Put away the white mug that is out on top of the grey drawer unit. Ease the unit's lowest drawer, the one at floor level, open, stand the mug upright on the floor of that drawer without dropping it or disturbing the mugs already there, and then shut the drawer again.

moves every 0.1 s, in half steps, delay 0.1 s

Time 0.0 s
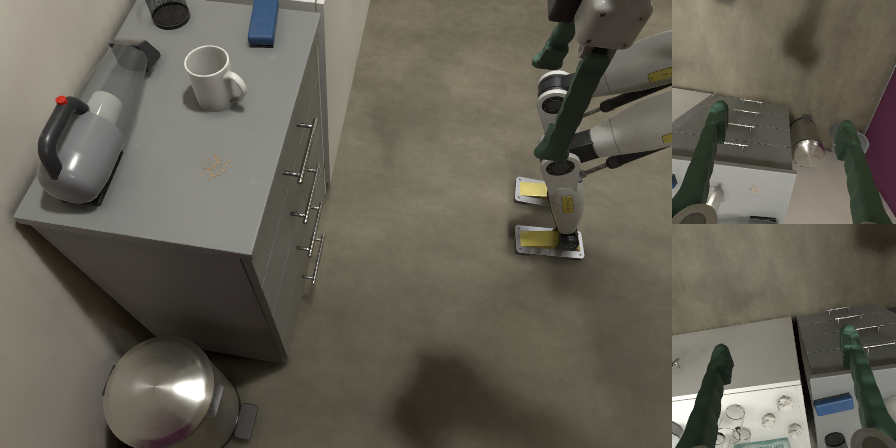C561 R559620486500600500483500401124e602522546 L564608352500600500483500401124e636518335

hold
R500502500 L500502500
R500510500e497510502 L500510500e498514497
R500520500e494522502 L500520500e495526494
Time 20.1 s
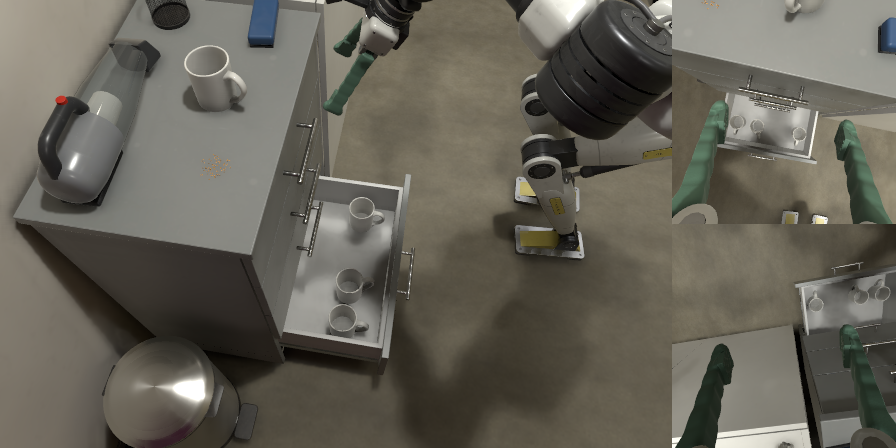C561 R556657487502600500483500401124e588564551 L497655415454588508515499599124e569588349

L389482513499516506500e470494546
L388486516499516506500
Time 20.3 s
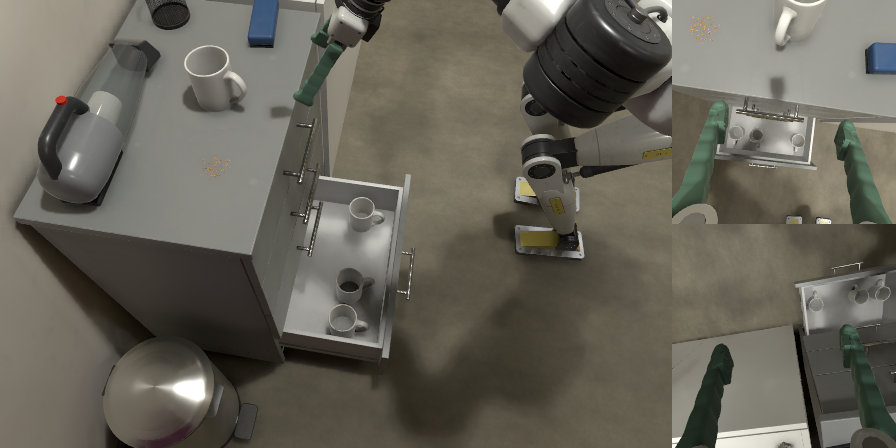C561 R556657487502600500483500401124e588564551 L485653416454588511521499598124e565588354

L388486516499514506500
L391488513499514506500
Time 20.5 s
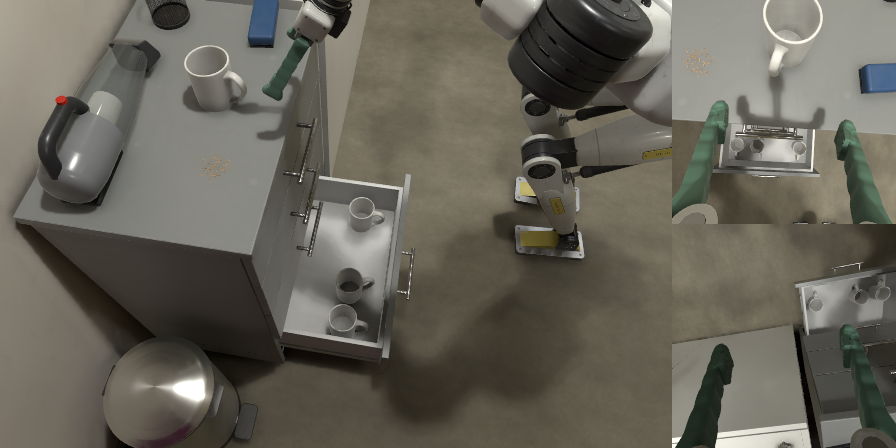C561 R556657487502600500483500401124e588564551 L473651418454587514527499596124e561587361

L402490510499512506500
L416492509501510504500
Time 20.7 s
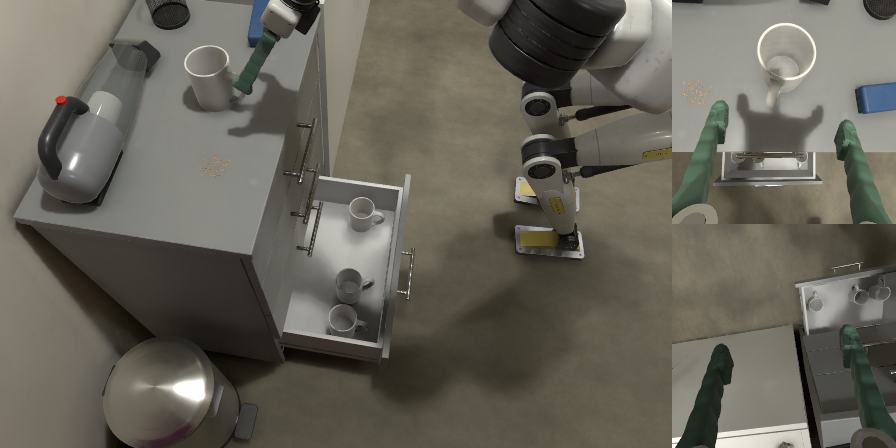C561 R556657487502600500483500401124e588564551 L462650419453587516532499595124e558587368

L438494508501508504500
L458496505
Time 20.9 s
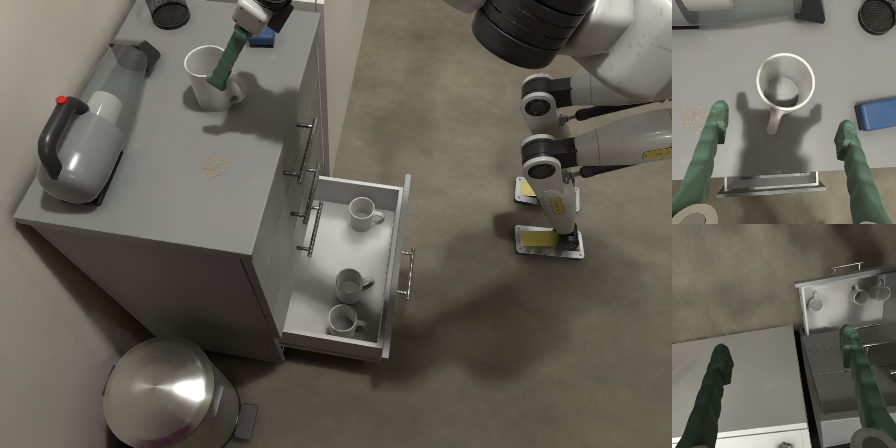C561 R556657487502600500483500401124e588564551 L454649420453587519536499593124e555588375

L478500502500502503500
hold
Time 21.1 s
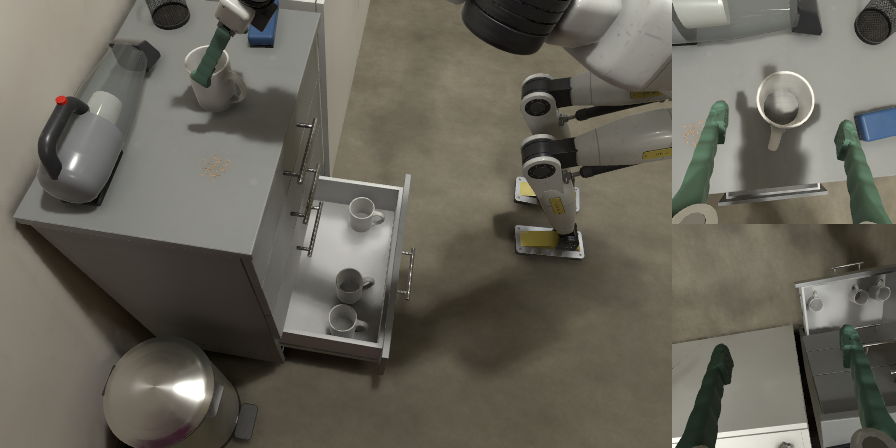C561 R556657487502600500483500401124e588564551 L450648421453586519537499593124e554588378

hold
hold
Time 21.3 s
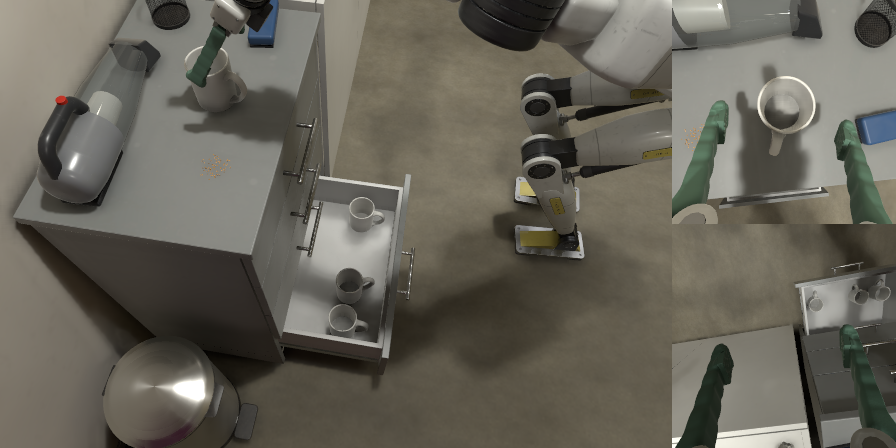C561 R556657487503600500483500401124e588564551 L450649421453586519537500593124e554588378

L496518508499498498500
L490538513496498495482
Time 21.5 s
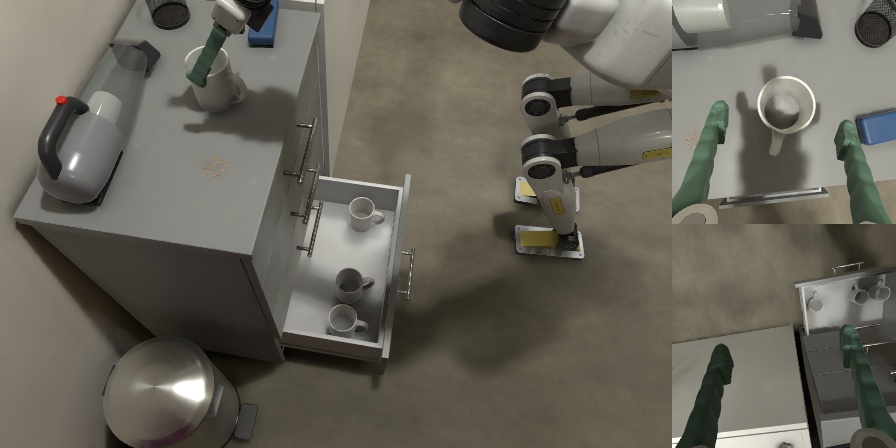C561 R556657487503600500483500401124e588564551 L450649421453586519537500593124e553589378

L484548515
L481544512
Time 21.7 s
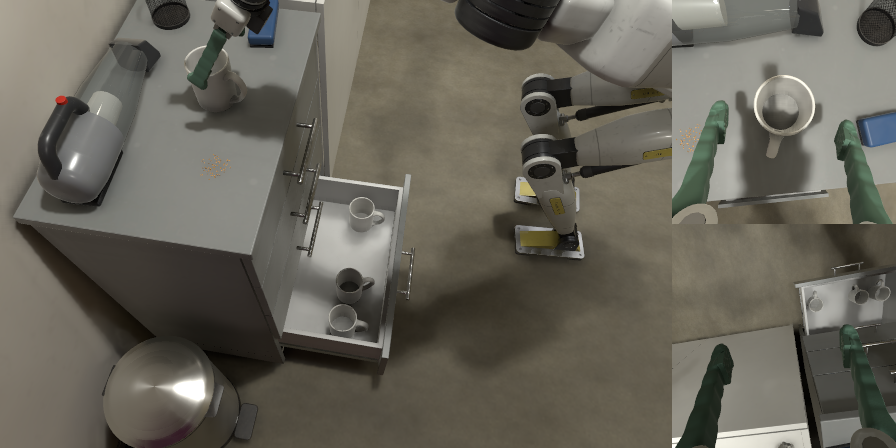C561 R556657487502600500483500401124e588564551 L449654422454587518536500593120e552591382

L481540508
L481540508
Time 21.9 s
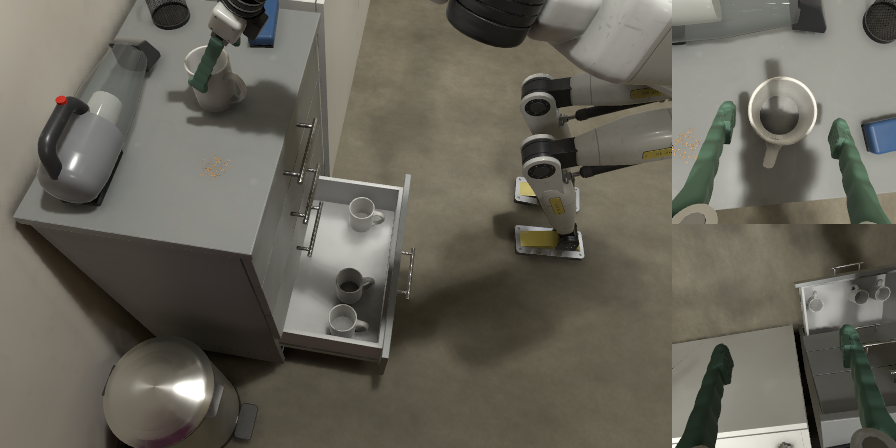C561 R556657487503600500483500401124e588564551 L447658424454587517536500593106e550594385

L481536508
L484530505
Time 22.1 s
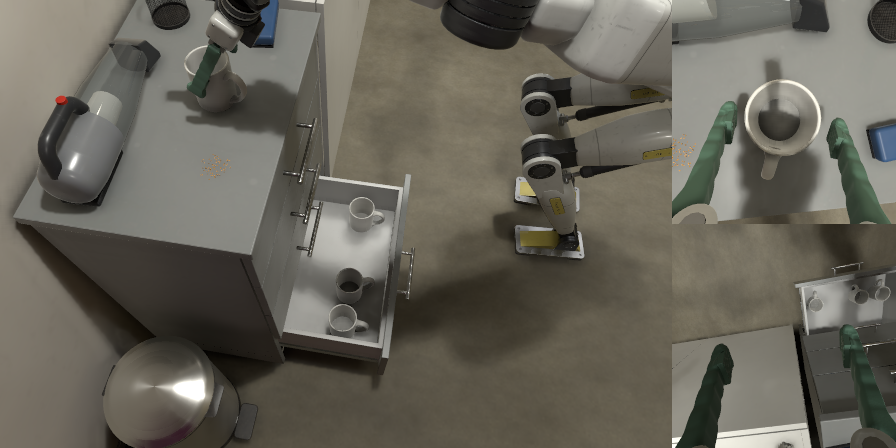C561 R556657487502600500483500401124e588564551 L445662425455587518536500593106e549596387

L490516503
hold
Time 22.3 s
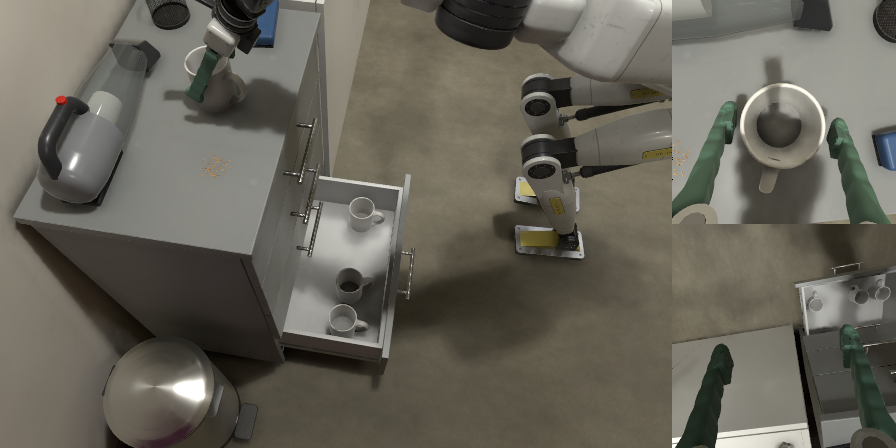C561 R556657487503600500483500401124e588564551 L443665425455587517536500593106e548598389

hold
L500498500500500500460
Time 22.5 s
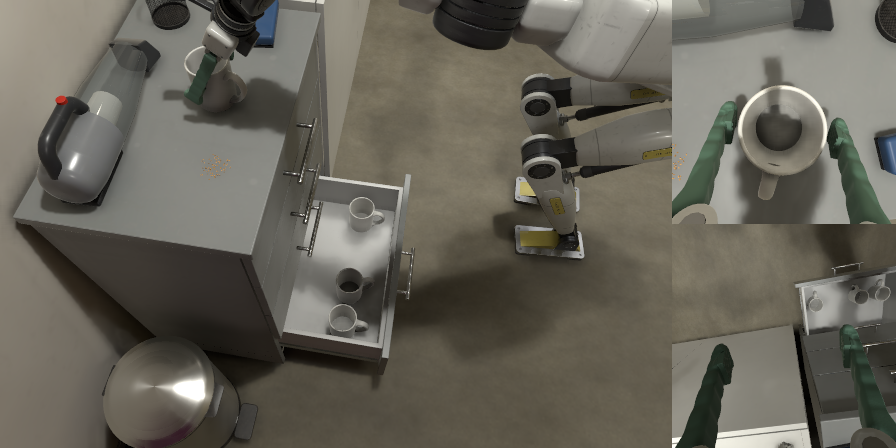C561 R556657487502600500483500401124e588564551 L443665425454587517536500593106e548598389

L500500500500500500460
L500502500500500500460
hold
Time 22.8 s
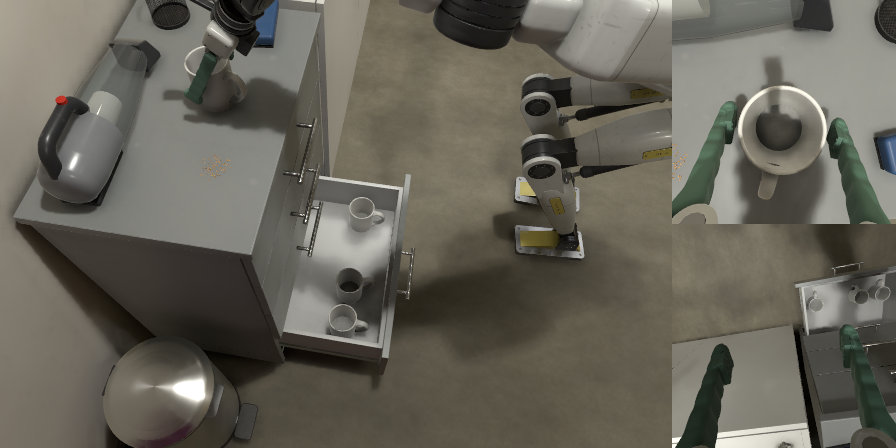C561 R556657487503600500483500401124e588564551 L443665425454587517536500593102e548598389

L500500500500500500460
L500500500500500500460
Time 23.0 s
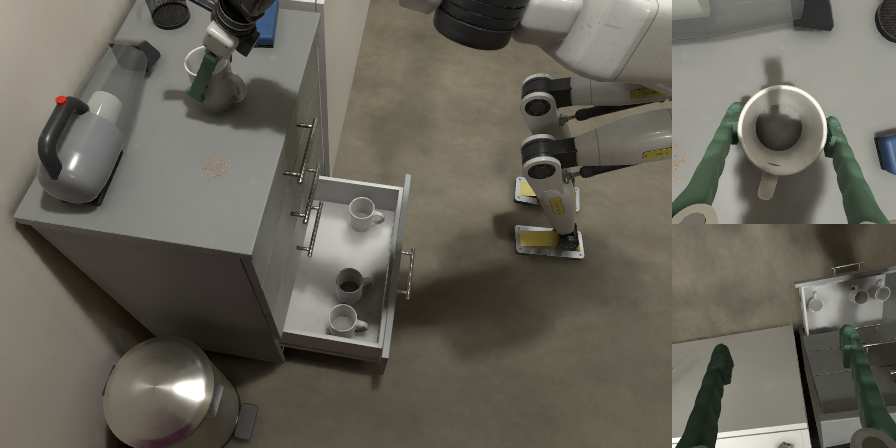C561 R556657487503600500483500401124e588564551 L443666425454587518536500593080e548598389

L500500500500500500490
L500500500500500500490
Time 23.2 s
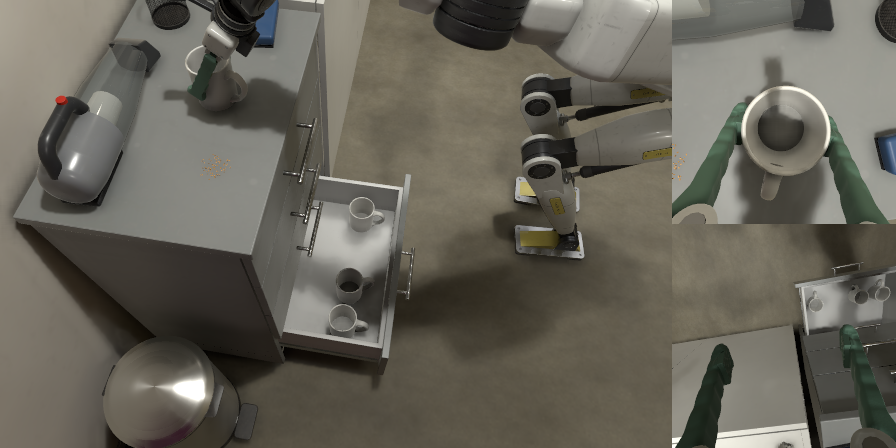C561 R556657487503600500483500401124e588564551 L443666425454587518536500593080e548598388

L500500500500500500490
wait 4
L507478499
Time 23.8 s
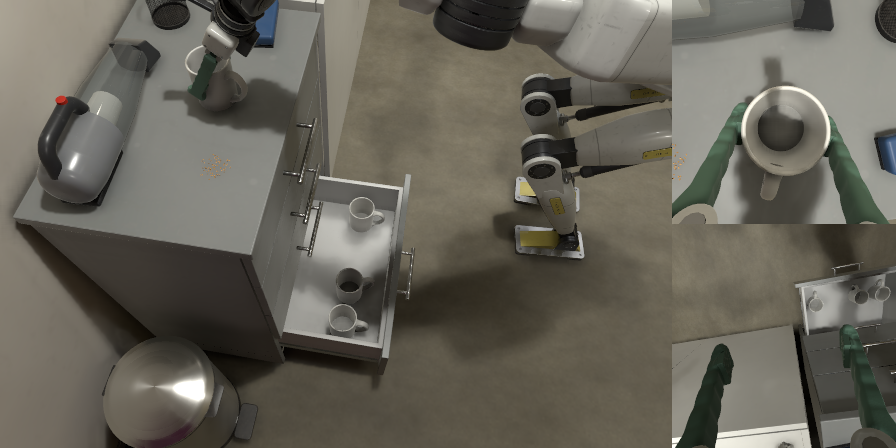C561 R556657487503600500483500401124e588564551 L443666425454587518536500593079e548598388

L522458498
L546450494
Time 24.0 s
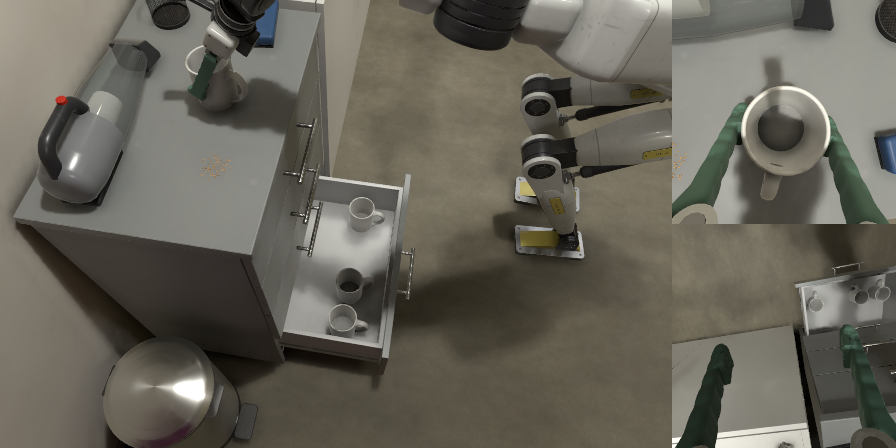C561 R556657487503600500483500401124e588564551 L444663425454587517536500593079e549595386

L574462491502498499500e528482415
L589478487e531500403
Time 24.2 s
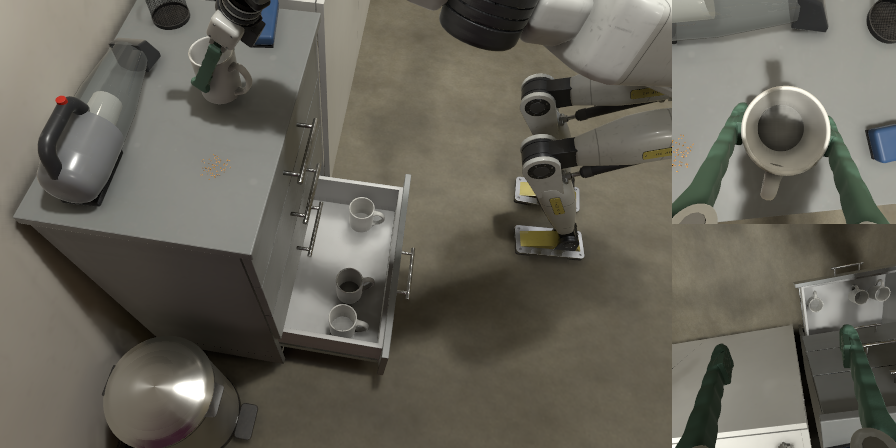C561 R556657487503600500483500401124e588564551 L449658424454587517536501593079e552593377

L594492488
L600498488499498498500
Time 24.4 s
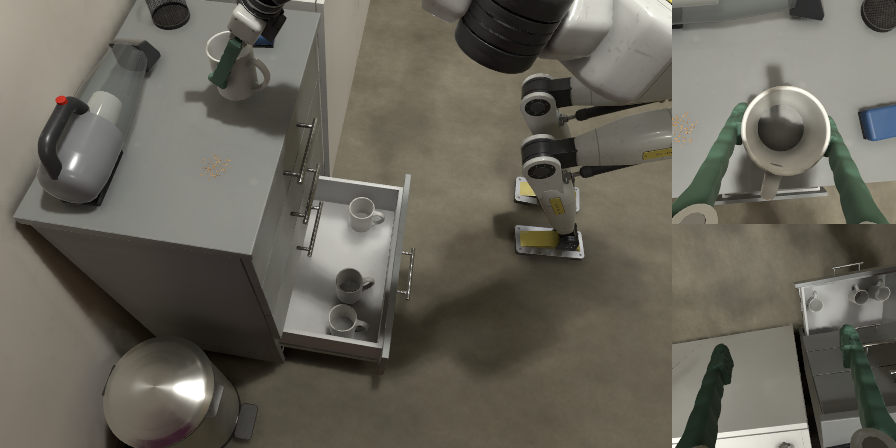C561 R556657487503600500483500401124e588565552 L459657423454587517535500594079e556594367

L607496488
L611498487500498497500
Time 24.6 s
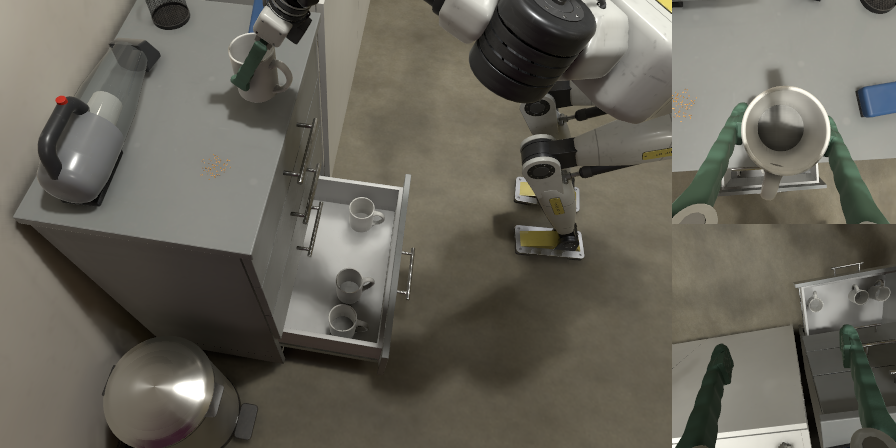C561 R556657487503600500483500401124e588565551 L470657421453587516534501594079e560594358

L610500485
L610502485500498497500e542500440
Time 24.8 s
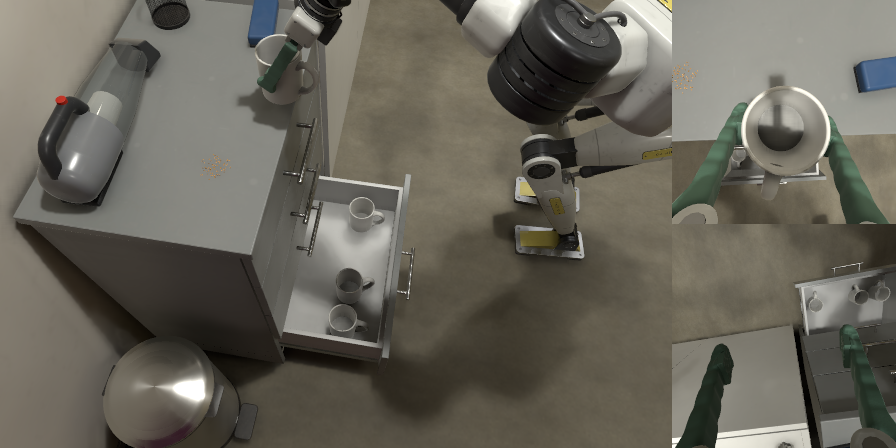C561 R556657487503600500483500401124e588565551 L481656420453587516533501594079e564595351

L611502487
L610510488500498497500
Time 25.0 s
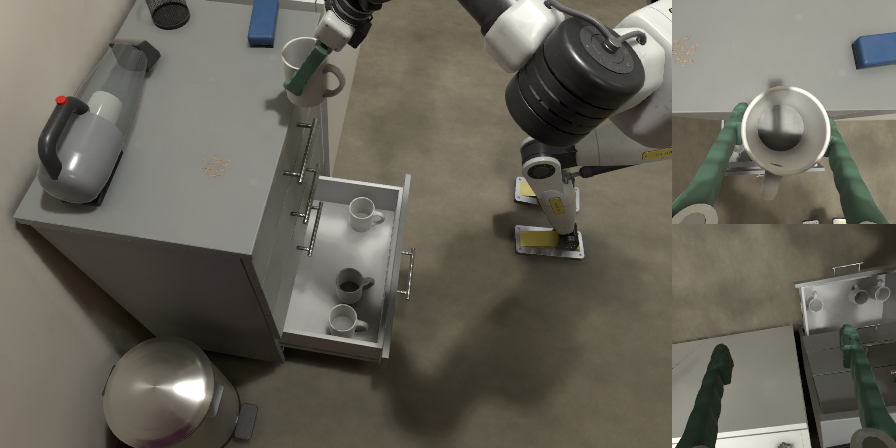C561 R556657487503600500483500401124e588564551 L493657418453587516532501595079e569595345

L605528489500498497500
L586556494500498497500
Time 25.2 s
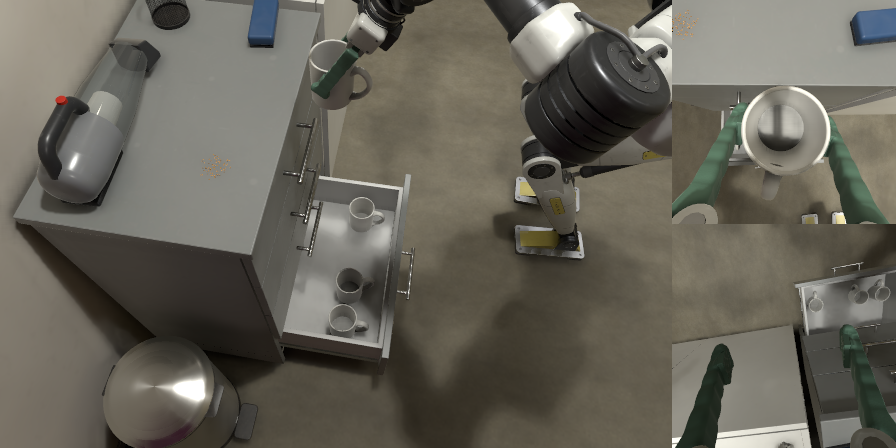C561 R557657487503600500483500401124e588564551 L504658417452587515532501595079e572597340

L563582497
L538600501500498497500
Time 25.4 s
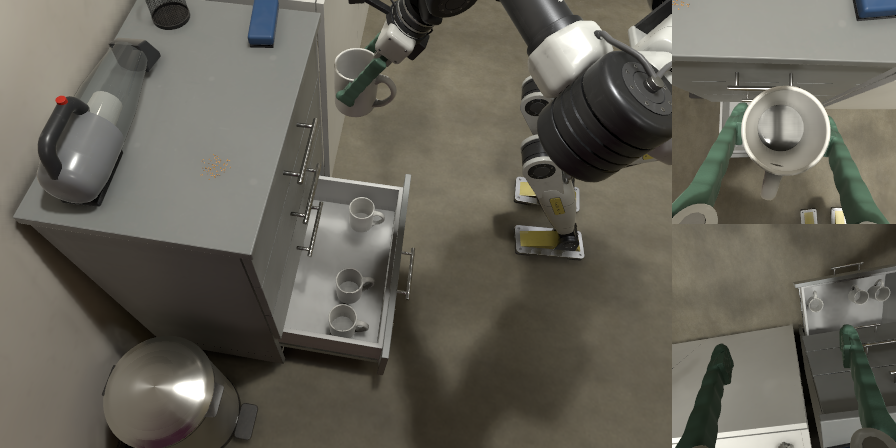C561 R556657487503600500483500401124e588564551 L513665416452587515531500595079e573601337

L518608504
L506610508e487550503
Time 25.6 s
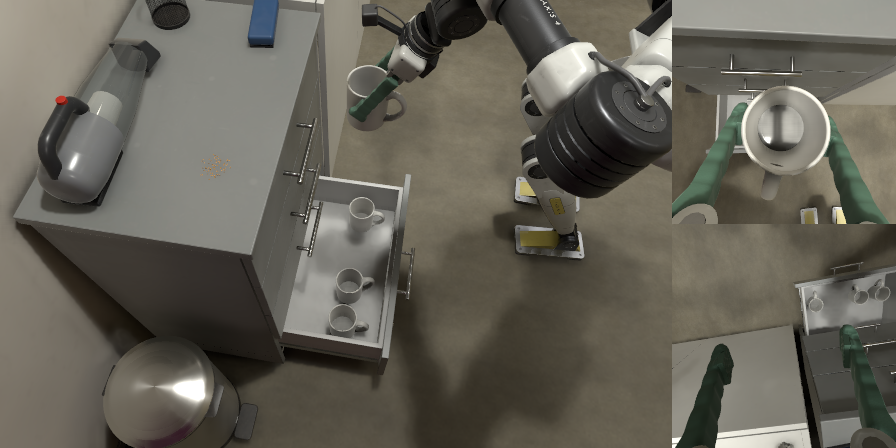C561 R556657487503600500483500401124e588564551 L516676416453587515530500595079e572607337

L502610506e488550507
L502608506500498500500e486550508
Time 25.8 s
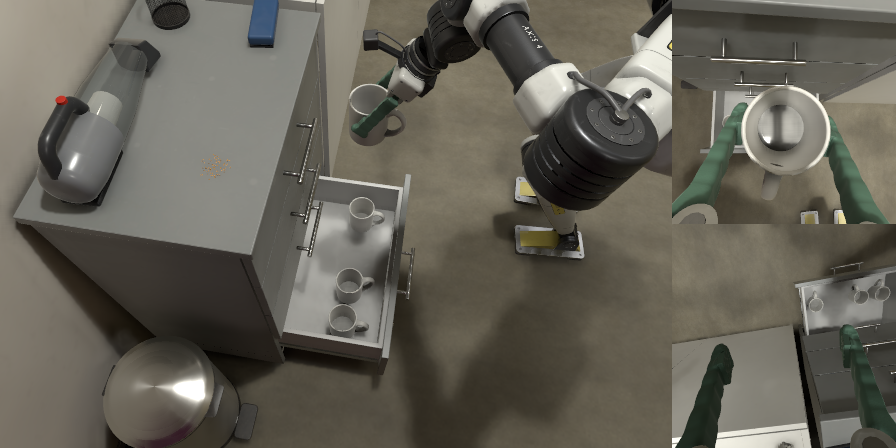C561 R556657487503600500483500401124e588564551 L516688417453587515530500595079e571612337

L502608506e487554510
L502608506500498500500e489560509
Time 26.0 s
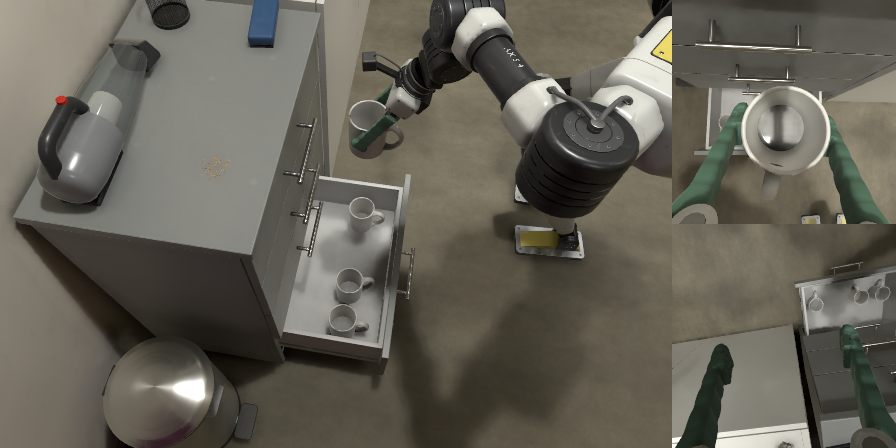C561 R556657487502600500483500401124e588565551 L516700418453587514529500596079e569618338

L502608506e492558509
L502608506e495558509
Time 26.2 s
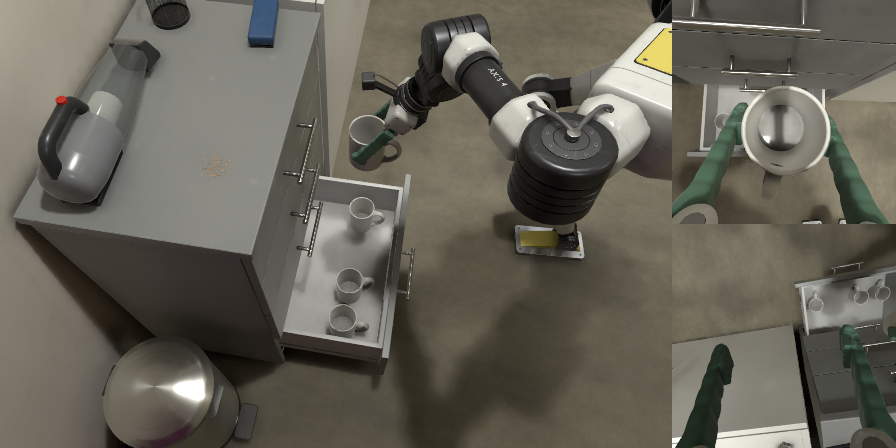C561 R556657487502600500483500401124e588564551 L516711418453587513528500596079e568624339

L499608506500498500500e495560509
L501610504e497562510
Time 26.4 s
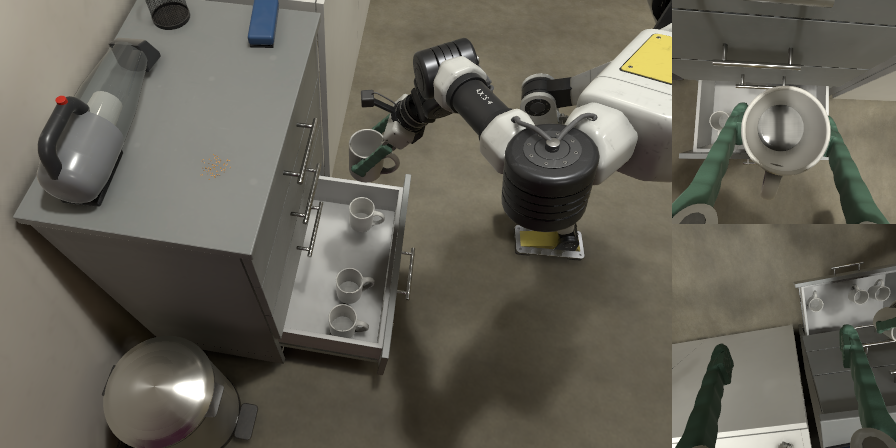C561 R556657487502600500483500401124e588564551 L517723419453587513528501596079e567630341

L502610506e499560511
L502608506e499560516
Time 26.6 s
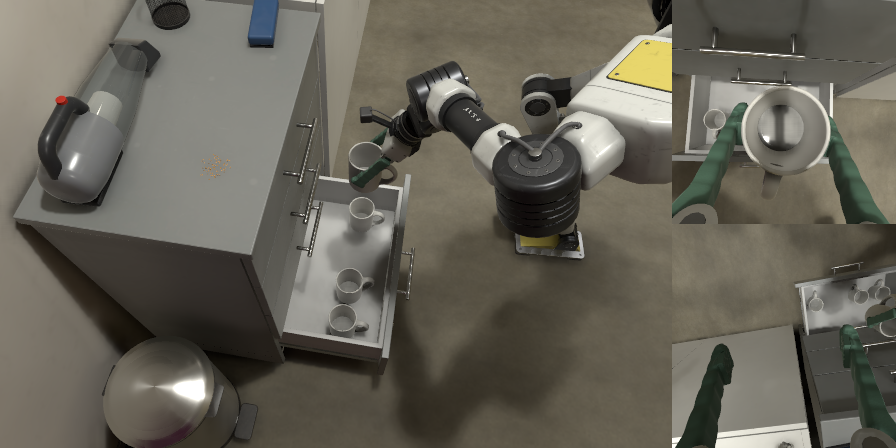C561 R556657487502600500483500401124e588564551 L517735419453587513527501596079e567637342

L499608506501498502500e499560518
L501608507e500560523
